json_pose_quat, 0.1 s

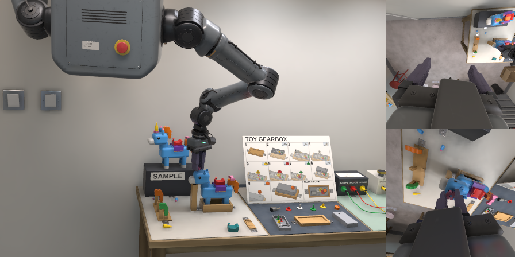R 327 -305 187, 0 0 -100, 68 -73 0, 21. L 320 108 591, 0 0 -100, 0 -100 0, 94. Base. Camera -1589 -297 838, 97 1 -25, 3 -100 6
{"right": {"position": [0.327, -0.305, 0.187], "rotation": [0.002, -0.930, -0.367, 0.000], "gripper": 0.021}, "left": {"position": [0.320, 0.108, 0.591], "rotation": [0.000, -1.000, 0.000, 0.000], "gripper": 0.094}, "base": [0.000, 0.000, 0.000]}

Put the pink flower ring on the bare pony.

{"right": {"position": [0.327, -0.305, 0.182], "rotation": [0.001, -0.930, -0.367, 0.000], "gripper": 0.016}}
